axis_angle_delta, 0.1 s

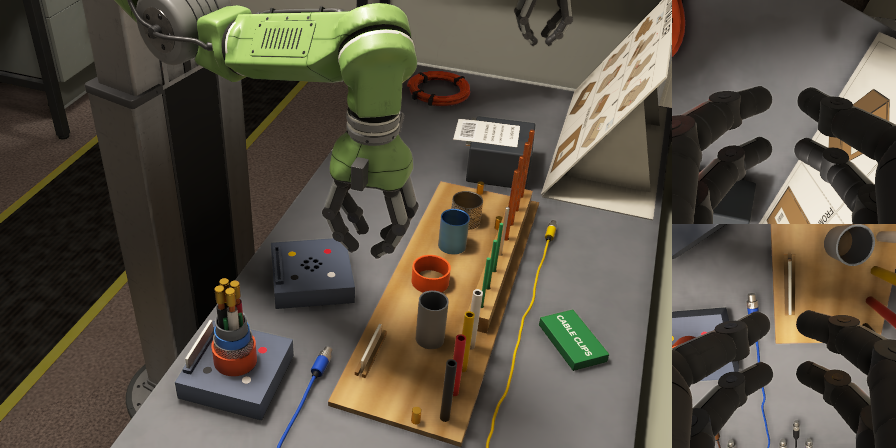R 448 -234 1014, 0 0 -100, 98 22 0, 15, tips 18 -16 147, 18 16 147, -18 16 147, -18 -16 147. L 355 575 957, 0 -1 -100, 82 58 0, 15, tips 18 16 147, 18 -15 147, -18 -15 147, -18 15 147. Base. Camera 841 -903 1626, -44 66 -61, 83 55 0

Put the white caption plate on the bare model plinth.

right position: 0.3 -0.1 -2.5; gripper: 1.6; thumb: 0.0 0.0 0.0; index: 0.0 0.0 0.0; middle: 0.0 0.0 0.0; ring: 0.0 0.0 0.0
left position: 0.0 0.0 0.0; gripper: 1.5; thumb: 0.0 0.1 -0.1; index: 0.0 0.0 0.0; middle: 0.0 0.0 0.0; ring: 0.0 0.0 0.0
base: 0.0 0.0 0.0
